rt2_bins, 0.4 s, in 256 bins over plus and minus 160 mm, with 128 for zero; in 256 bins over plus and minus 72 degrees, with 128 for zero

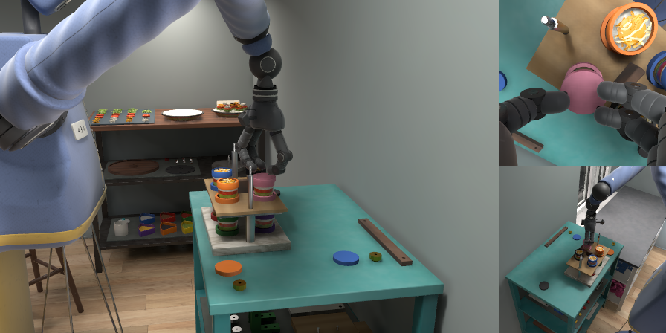R 601 -98 177, 0 0 -100, -62 79 0, 27, tips 0 -25 159, 15 24 160, -15 24 160. Base. Camera 454 -1282 530, 9 96 -27, 100 -9 0

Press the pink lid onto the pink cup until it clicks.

0 128 128 120 128 128 128 210 128 128 128 128 128 128 128 128 128 128 128 128
